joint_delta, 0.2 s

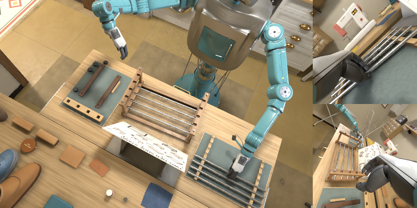R joints 94 40 -42 51 90 -103 -51, 569 -345 352, 0 0 -100, 42 91 0, 37, tips 15 21 125, 21 73 126, 4 73 126. L joints 64 42 -69 48 53 -23 25, 687 433 32, 27 3 -96, -96 -10 -27, 10, tips 15 -38 125, 21 -63 125, 4 -63 125. Torso joints 344. Base. Camera 1102 152 1271, -39 -19 -90, -54 84 5

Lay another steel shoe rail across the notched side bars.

R500501500501500500501501t500500500i500501500 L508520508540486472517490t501492496i500508498m500505499 B500500500
